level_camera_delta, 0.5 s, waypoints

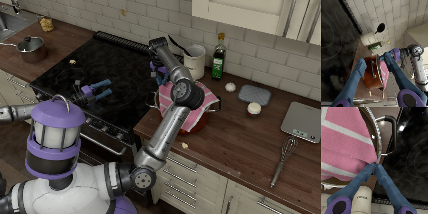R -57 885 1022, 0 100 0, -83 0 56, 2. L -313 869 993, 81 9 59, 12 -99 -2, 46. Camera 1056, -5 72 70, 100 7 0

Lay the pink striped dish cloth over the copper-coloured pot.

R511501541500500500498 L501501500501501499500
